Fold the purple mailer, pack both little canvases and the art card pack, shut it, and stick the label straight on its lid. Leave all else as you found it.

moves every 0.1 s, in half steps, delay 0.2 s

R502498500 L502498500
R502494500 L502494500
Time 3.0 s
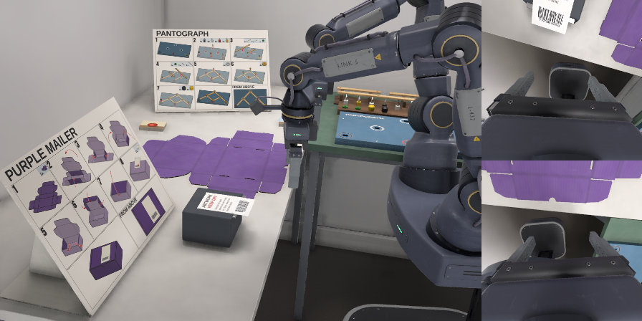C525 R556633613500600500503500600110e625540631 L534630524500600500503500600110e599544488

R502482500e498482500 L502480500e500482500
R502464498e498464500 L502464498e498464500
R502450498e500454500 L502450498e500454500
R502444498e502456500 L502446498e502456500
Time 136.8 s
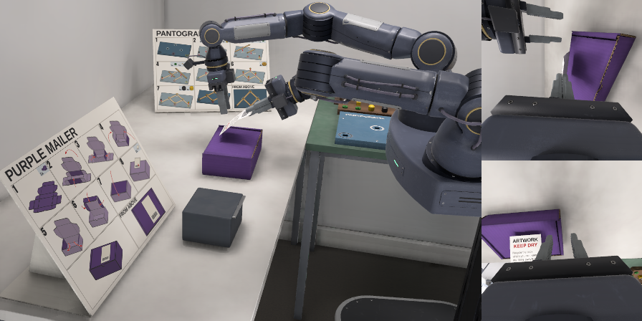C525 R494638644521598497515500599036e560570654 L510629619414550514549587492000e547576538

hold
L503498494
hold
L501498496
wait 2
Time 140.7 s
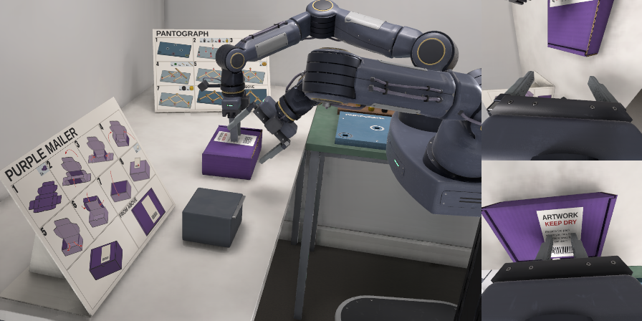C525 R503650620510600498516500599036e563568658 L509636576431572512571570488110e546565496

R562484489502500516500e540460542
R562506491502500512500e533480537
R527520494
R505524497
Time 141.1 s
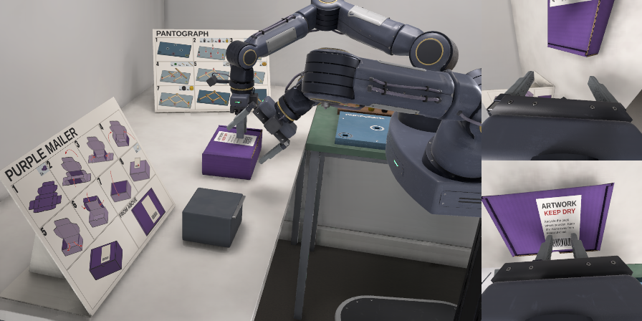C525 R512647619500600500516500599036e569562665 L509636576431572512571570488110e546565496

R500518498
R502510500
hold
hold
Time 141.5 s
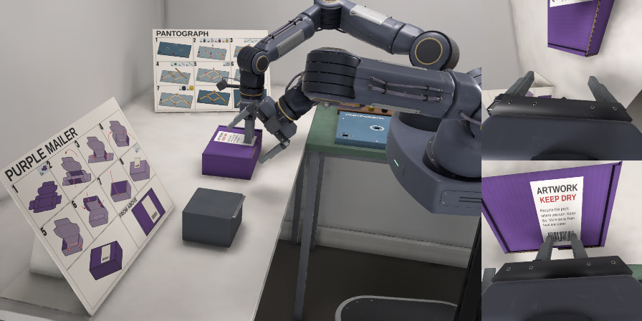C525 R512650619500600500516500599036e569563665 L509636576431572512571570488110e545565496

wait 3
L500500500
hold
hold
R502484500 L502498500
R503460505500500500540
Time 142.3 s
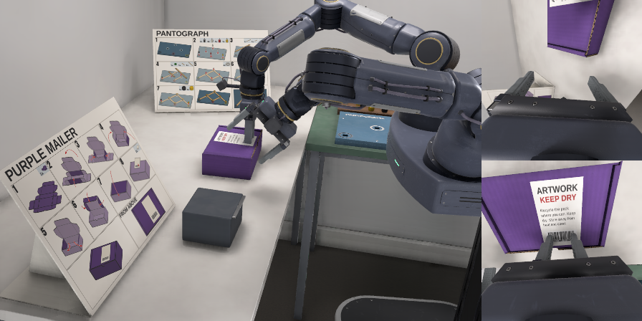C525 R512650619500600500516500599036e569563665 L508636576431572512571570488110e545566496

R509448534500500500540e527472520
R518458567500500500540e541478536
R520464584500500500540e548480542
R519466586500500500540e551480540
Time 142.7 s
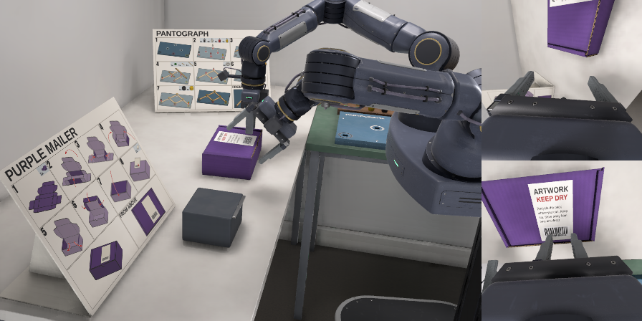C525 R514642626500600500516500599043e574558669 L508636576431572512571570488110e545565496

R520468582500500500540e548482533
R520468584500500500539e548480529
R520466582e547480525
R519468576e539486520
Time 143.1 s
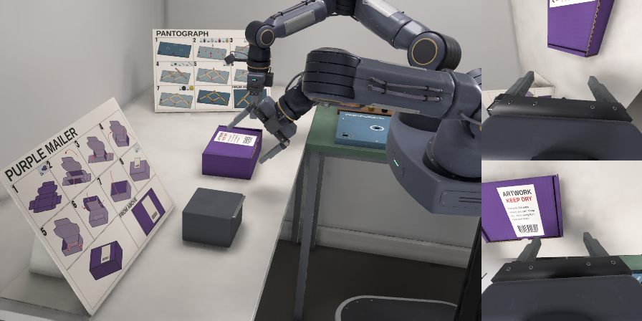C525 R518634646500600500516500599108e585553677 L508636576431572512571570488110e545565496

R513480548e526494514
R505492519
R502498502
hold
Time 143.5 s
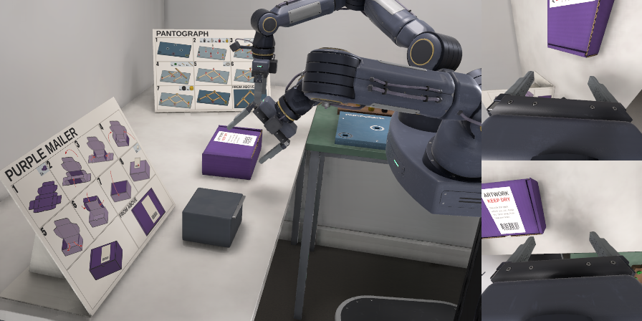C525 R520631655500600500516501599110e592551681 L508636576431572512571570488110e546565496

hold
hold
R502498498
R503496496
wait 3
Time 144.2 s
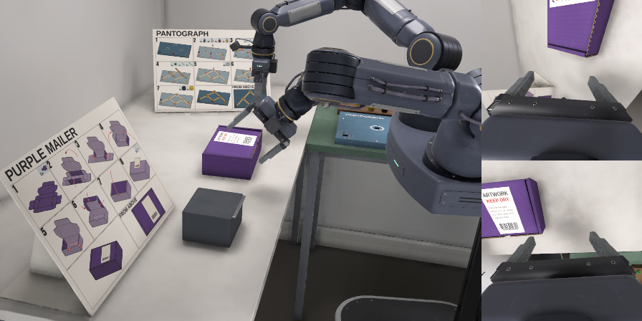C525 R520631655500600500516500599110e592551680 L508636576431572512571570488110e545565496

hold
hold
hold
hold
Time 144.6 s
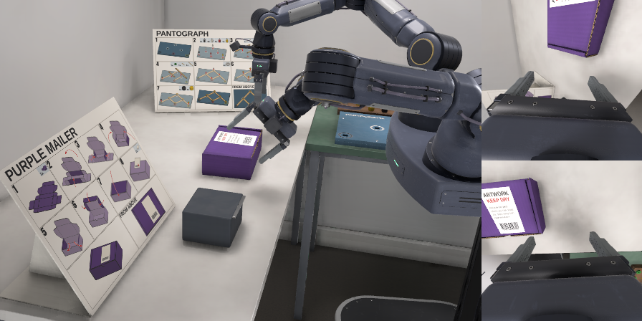C525 R520631655500600500516500599110e592551680 L508636576431572512571570488110e545565496

hold
hold
hold
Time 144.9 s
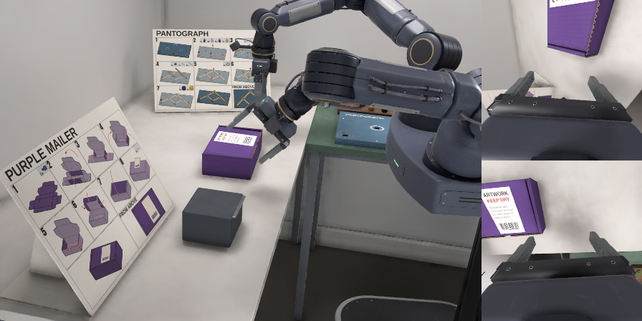C525 R520631655500600500516500599110e592551680 L508636576431572512571570488110e545565496

hold
R502498498
done
